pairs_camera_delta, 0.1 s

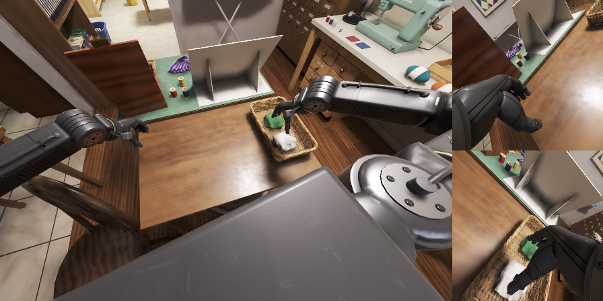R 209 -106 592, 4 61 79, -31 -74 60, 81, tips 12 -11 103, 18 87 105, 3 90 105, -11 90 103, -23 85 87. L -303 -48 557, 10 50 86, -3 87 -50, 50, tips 13 -8 104, 18 -70 105, 3 -70 105, -10 -71 102, -23 -72 92. Base. Head -25 59. Camera 608, 0 -51 -86

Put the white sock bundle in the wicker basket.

R: position x=-18 y=-3 z=-8 rotation rx=-0.5 ry=+0.1 rz=-0.1 thumb thumb_x=+0 thumb_y=+0 thumb_z=+1 index index_x=+0 index_y=+2 index_z=+0 middle middle_x=+0 middle_y=+0 middle_z=+0 ring ring_x=+0 ring_y=+0 ring_z=+0 little little_x=-1 little_y=+2 little_z=-2 | L: position x=+0 y=+0 z=+0 rotation rx=+0.1 ry=+0.1 rz=-0.1 thumb thumb_x=+0 thumb_y=+0 thumb_z=+0 index index_x=+0 index_y=+0 index_z=+0 middle middle_x=+0 middle_y=+0 middle_z=+0 ring ring_x=+0 ring_y=+0 ring_z=+0 little little_x=-1 little_y=-1 little_z=+0 | base forward=+0 left=+0 turn_left=+0.0 | head pan=+0.1 tilt=+0.0
